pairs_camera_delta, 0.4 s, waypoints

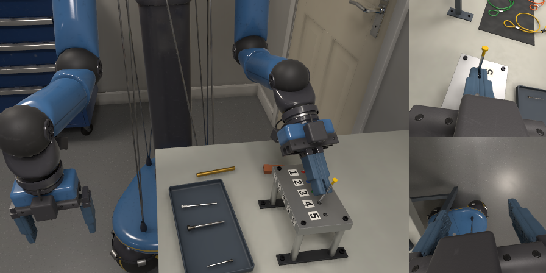R -262 168 622, -1 79 61, -98 12 -18, 94. L 213 94 618, 20 94 -26, -97 15 -20, 2. Camera 595, 1 -79 -61

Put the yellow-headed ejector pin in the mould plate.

L: position x=+0 y=+3 z=+4 grip=-2
